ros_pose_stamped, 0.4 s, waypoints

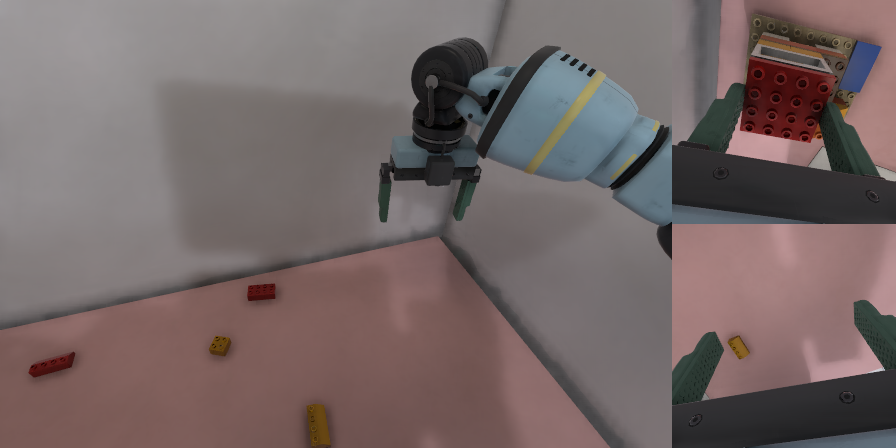R 588 -153 315, 0 0 -100, 0 -100 0, 110. L 357 752 126, 0 -1 -100, 26 -97 0, 63. Base. Camera 174 -3 635, 77 -3 -63, -3 -100 0
right_pose: {position: {x: 0.5880, y: -0.1534, z: 0.3145}, orientation: {x: 1.000, y: 0.000, z: -0.002, w: 0.000}}
right_gripper: {position: 0.1100}
left_pose: {position: {x: 0.3567, y: 0.7520, z: 0.1259}, orientation: {x: 0.992, y: 0.129, z: -0.002, w: 0.002}}
left_gripper: {position: 0.0629}
base: {forward: 0.0000, left: 0.0000, turn_left: 0.000}

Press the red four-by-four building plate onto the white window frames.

right_pose: {position: {x: 0.5877, y: -0.1538, z: 0.3148}, orientation: {x: 1.000, y: 0.000, z: 0.000, w: 0.000}}
left_pose: {position: {x: 0.3587, y: 0.7519, z: 0.1239}, orientation: {x: 0.992, y: 0.130, z: 0.003, w: 0.002}}
left_gripper: {position: 0.0530}
base: {forward: -0.0001, left: -0.0001, turn_left: 0.000}
